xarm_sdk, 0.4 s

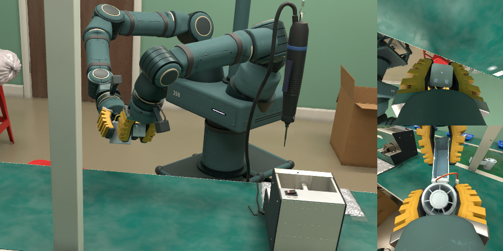R 663 222 124, 26 90 -34, 96 -19 22, 51. L 687 302 153, 2 -39 -92, 93 -33 16, 27. Camera 1327 1143 615, -64 -67 -38, -74 67 7
right.set_servo_cartesian([663.3, 221.8, 123.8, 147.2, -66.3, 109.0])
right.set_gripper_position(500)
left.set_servo_cartesian([687.0, 301.8, 153.0, 170.2, 20.6, 67.2])
left.set_gripper_position(261)

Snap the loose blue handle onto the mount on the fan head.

right.set_servo_cartesian([663.7, 224.8, 125.0, 147.1, -66.4, 109.0])
right.set_gripper_position(407)
left.set_servo_cartesian([688.1, 306.8, 155.2, 170.2, 20.8, 67.0])
left.set_gripper_position(49)
